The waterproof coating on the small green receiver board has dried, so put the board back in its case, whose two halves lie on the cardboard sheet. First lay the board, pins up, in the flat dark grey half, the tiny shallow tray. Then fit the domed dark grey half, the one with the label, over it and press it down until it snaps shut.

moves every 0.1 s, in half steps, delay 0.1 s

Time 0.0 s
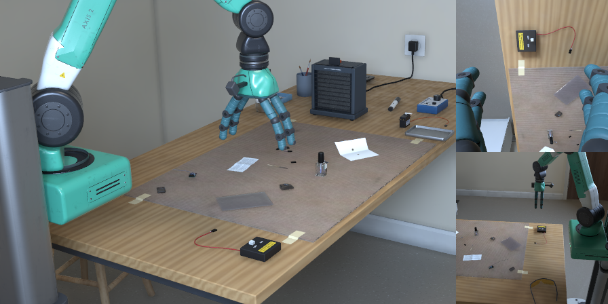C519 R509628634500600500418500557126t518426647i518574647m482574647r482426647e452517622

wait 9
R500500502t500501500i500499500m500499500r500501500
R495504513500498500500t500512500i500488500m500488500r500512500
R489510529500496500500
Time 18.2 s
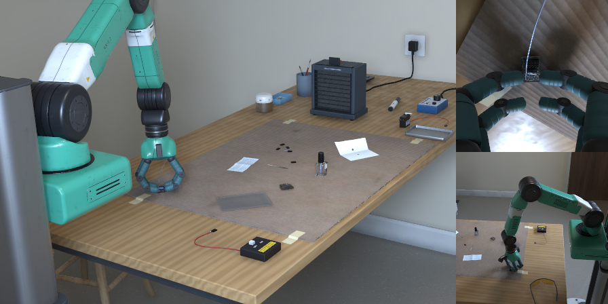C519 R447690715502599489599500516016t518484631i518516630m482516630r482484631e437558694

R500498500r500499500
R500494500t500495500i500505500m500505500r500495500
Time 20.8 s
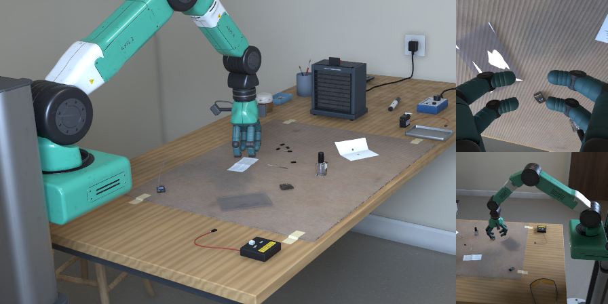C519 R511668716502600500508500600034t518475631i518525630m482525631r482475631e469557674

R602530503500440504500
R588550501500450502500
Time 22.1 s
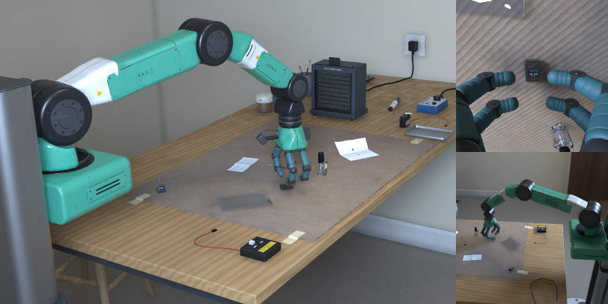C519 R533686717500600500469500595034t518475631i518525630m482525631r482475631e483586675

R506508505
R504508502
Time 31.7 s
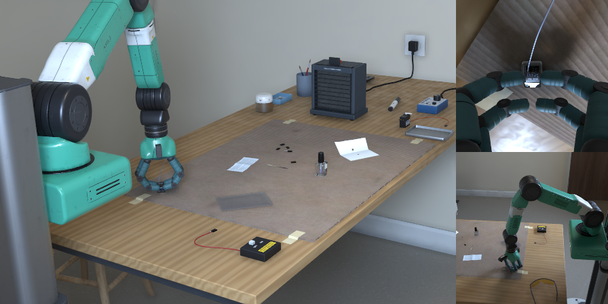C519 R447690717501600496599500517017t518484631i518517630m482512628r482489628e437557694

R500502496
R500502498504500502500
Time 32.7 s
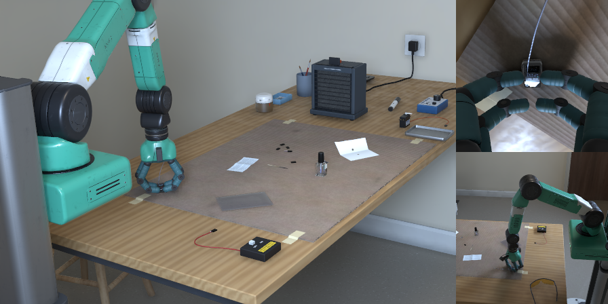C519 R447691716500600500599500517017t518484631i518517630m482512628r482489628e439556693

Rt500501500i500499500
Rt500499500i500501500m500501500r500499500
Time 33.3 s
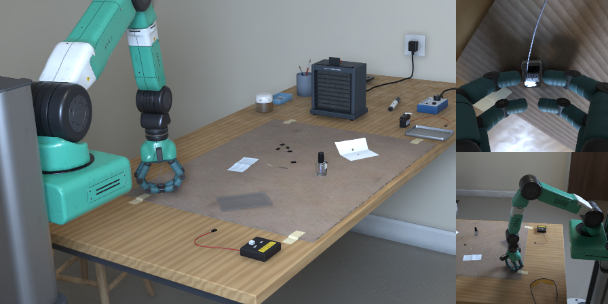C519 R447691716500600500599500517024t518480631i518520630m482516629r482484629e439556693

Rm500503502r500497502
Ri500499500m500504502r500496502
R500496500
R500490500t500501500m500501501
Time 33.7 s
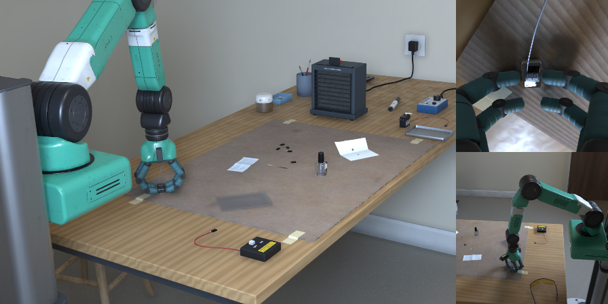C519 R447691716500600500599500517023t518480631i518519630m482518630r482482630e439557693

R500486500
R500484500
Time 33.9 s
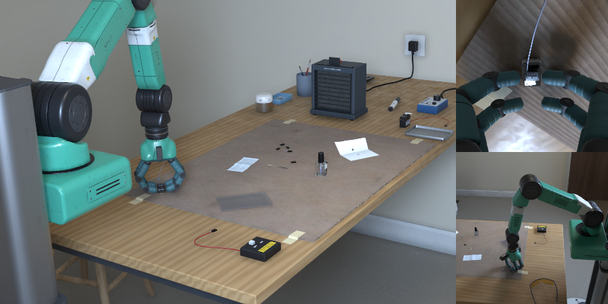C519 R447689716500600500599500517023t518480631i518519630m482519631r482481630e438556693

hold
hold
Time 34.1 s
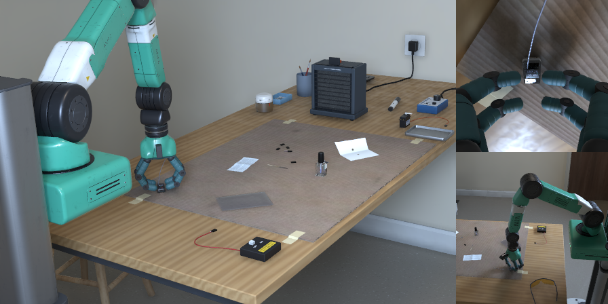C519 R447688716500600500599500517022t518481631i518519630m482519631r482481630e438554692

hold
R500500500t500505500i500495501m500495500r500504501
hold
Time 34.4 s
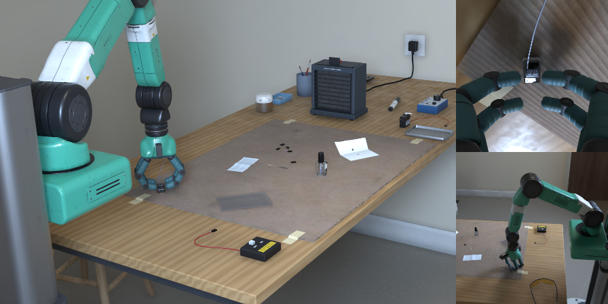C519 R447688716500600500599500517020t518482631i518518631m482518631r482481630e438554692

Rt500505500i500495500m500495500r500505500
Rt500503500i500495500m500495500r500505500
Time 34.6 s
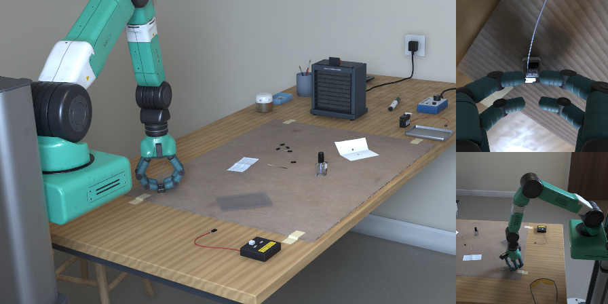C519 R447688716500600500599500517013t518486631i518515631m482515631r482484631e438554692

Rt500503500r500505500
Rt500501500i500499500m500499500r500501500
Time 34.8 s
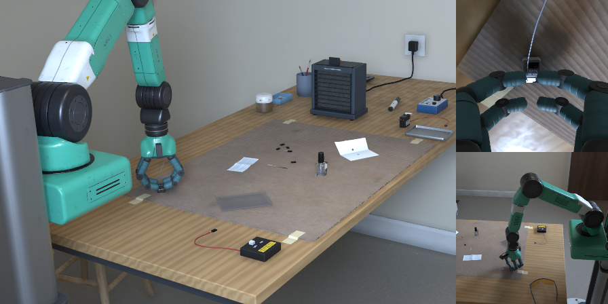C519 R447688716500600500599500517010t518487631i518513631m482513631r482487631e438554692

Rt500501499i500496498m500496498r500504498
Rt500501500i500499500m500499500r500501500
Rt500501499i500496498m500497498r500504498
Rt500503499i500495498m500495498r500505498
Rt500501500i500501500m500501500r500500501
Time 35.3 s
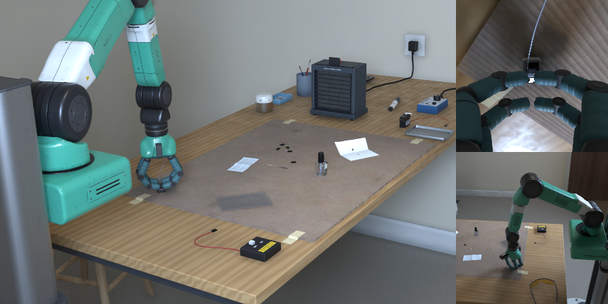C519 R447688716500600500599500517004t518489630i518509630m482509630r482491630e438554692

Rt500500501
Rm500503502
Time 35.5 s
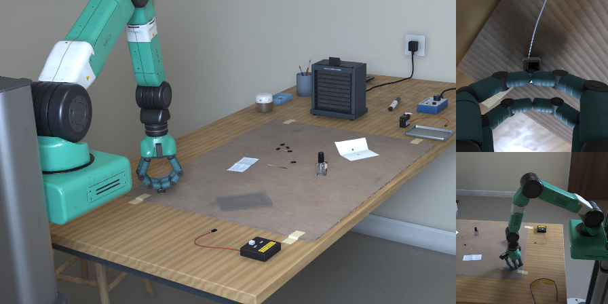C519 R447688716500600500599500517002t518490630i518508629m482508629r482492630e438554692

Rr500498500
R500502498
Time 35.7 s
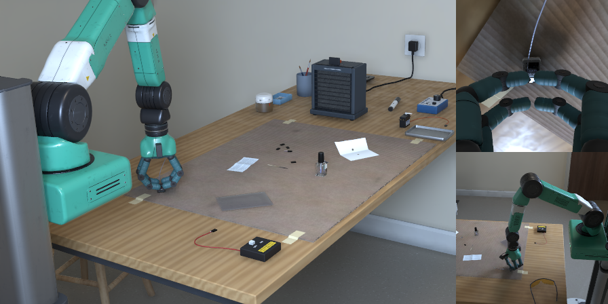C519 R447688716500600500599500517005t518490631i518511630m482510631r482490631e438554692

R501504494500502500500
R501506494
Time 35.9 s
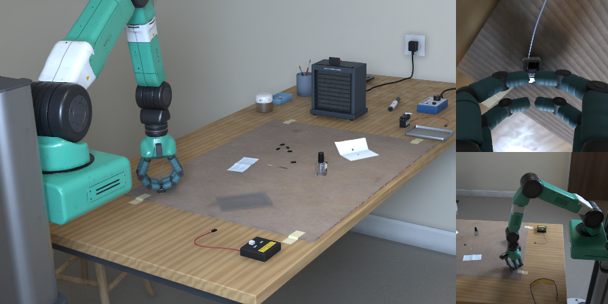C519 R447688716500600500599500516005t518490631i518511630m482511631r482489630e438554692

R500506498
R500506500
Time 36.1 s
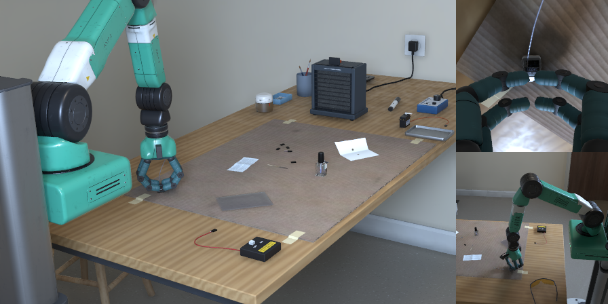C519 R447689715500600500599500516005t518490631i518511630m482511631r482489630e438554692

R500508500
R500508500
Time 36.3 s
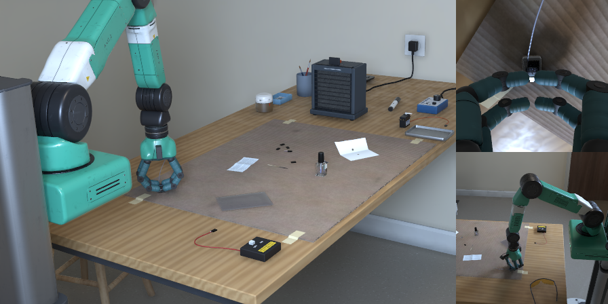C519 R447689715500600500599500516005t518490630i518511630m482511631r482489630e439555692

R500510500i500500501
R500512500
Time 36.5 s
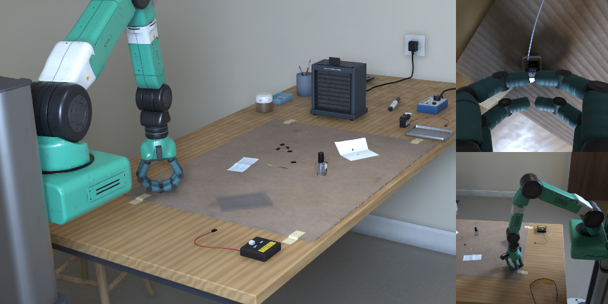C519 R447689715500600500599500516005t518490629i518511630m482511631r482489630e439555692

R500512500t500499502
Ri500500502
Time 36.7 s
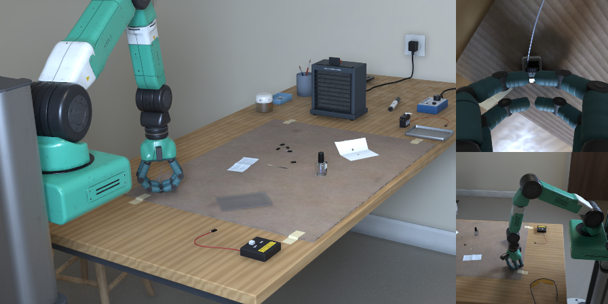C519 R447689715500600501599500516005t518490629i518511629m482511631r482489630e439555692

R500512500
Rt500499503
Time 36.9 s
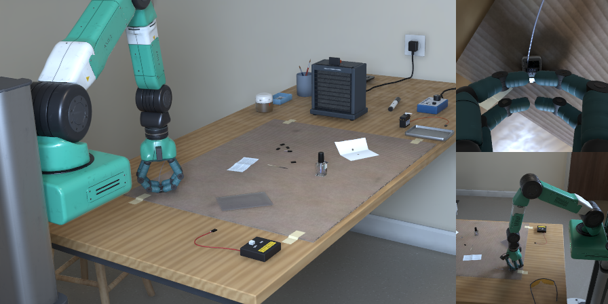C519 R447689715500600501599500516005t518490629i518511629m482511631r482489630e439555692

Ri500500503
R500512500
R500510500t500498504
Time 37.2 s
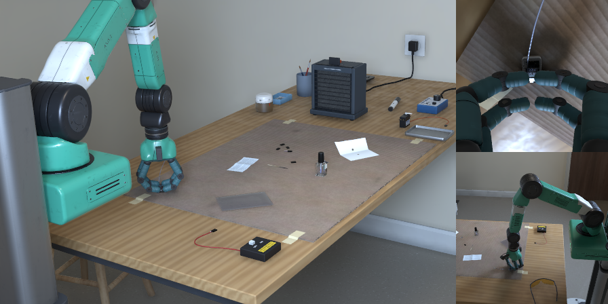C519 R447689715500600501599500516005t518490629i518511630m482511631r482489630e439555692

R500506500i500500503
R500500500
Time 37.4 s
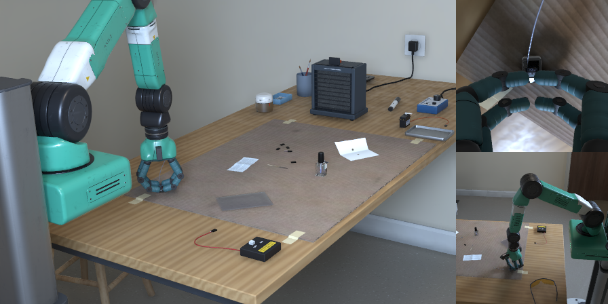C519 R447689715500600501599500516004t518490630i518510630m482511631r482489630e439555692

R500496500i500501503
R500492500498500500500
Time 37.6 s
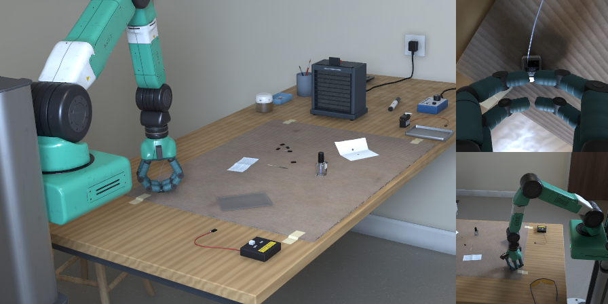C519 R447689715500600500599500516005t518489632i518510632m482511631r482489630e439555692

R500486500i500501501
R500474500t500498500i500502499m500502500r500498501
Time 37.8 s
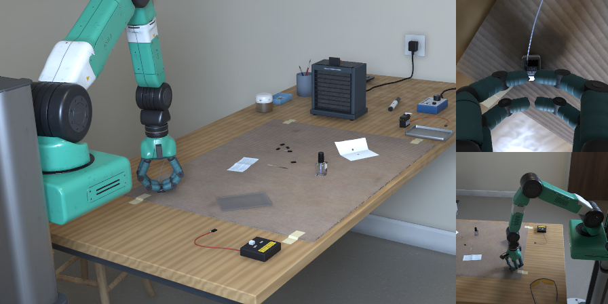C519 R447687715500600500599500516007t518488633i518511633m482511631r482489630e438554691

R500460500t500499498i500502498r500498500
R500446500t500496498i500505498m500505500r500495500
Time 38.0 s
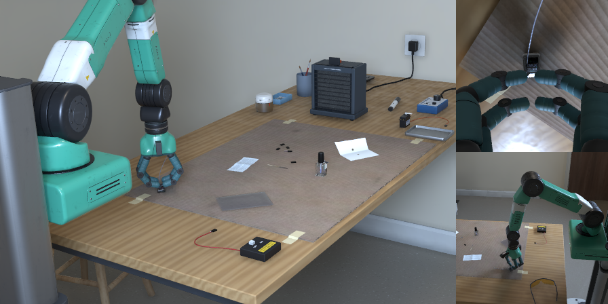C519 R447684715500600500599500516009t518487632i518512632m482512631r482488631e438551690

R500436500t500497498
R500432500t500495499i500506500m500506500r500494500
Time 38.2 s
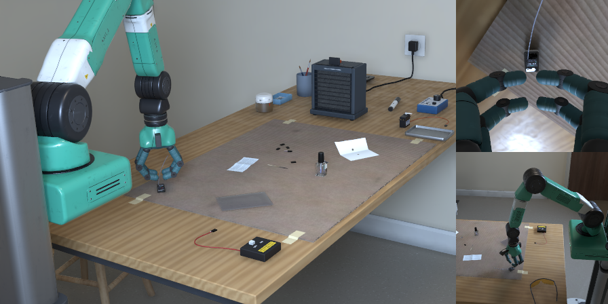C519 R447679715500600500599500516012t518485631i518514631m482514631r482486631e437548688

R500440500i500504500r500496500
R500458500
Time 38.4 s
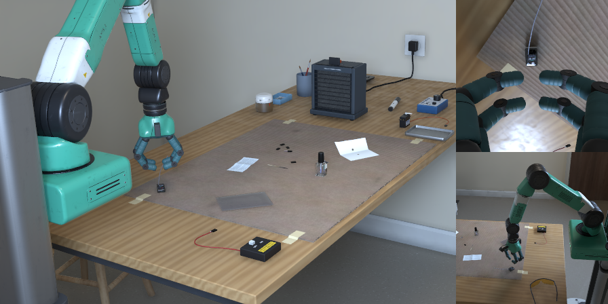C519 R447671715500600500599500516019t518482631i518518631m482518631r482482631e435541683

R500480500
hold
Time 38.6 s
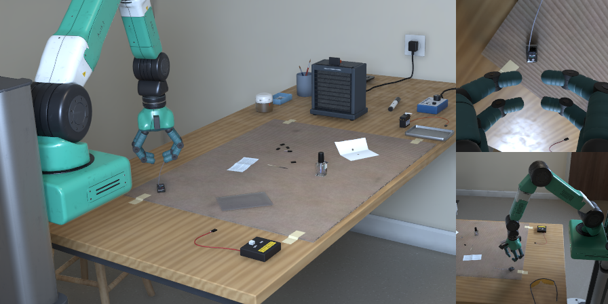C519 R447668715500600500599500516021t518482630i518518631m482519631r482482631e435539681

hold
hold
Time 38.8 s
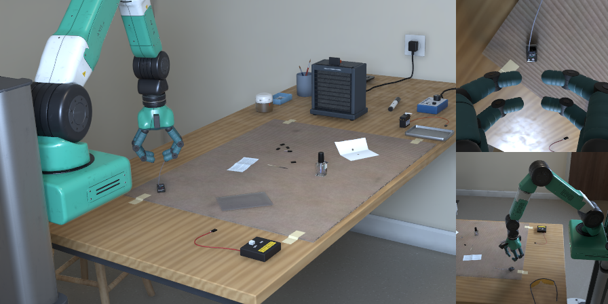C519 R447668715500600500599500516021t518482630i518519631m482519631r482481631e435539681

hold
hold
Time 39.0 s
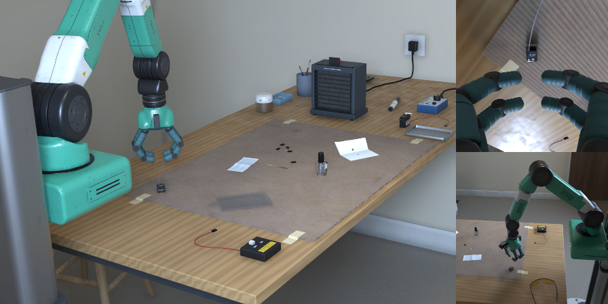C519 R447668715500600500599500516021t518482630i518519631m482519631r482481631e435539681

hold
hold
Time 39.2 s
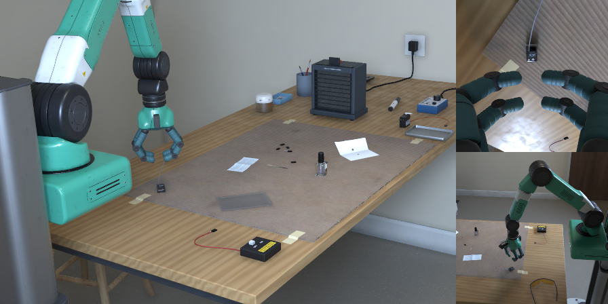C519 R447668715500600500599500516021t518482630i518519631m482519631r482481631e435539681

hold
hold
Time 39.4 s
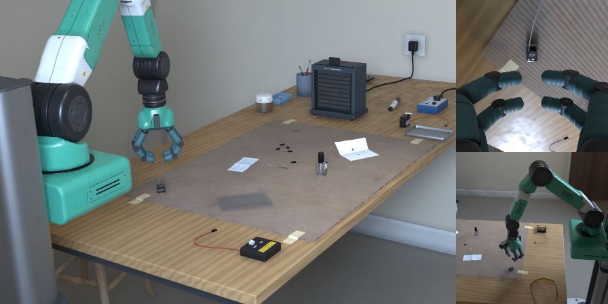C519 R447668715500600500599500516021t518482630i518519631m482519631r482481631e435539681

done
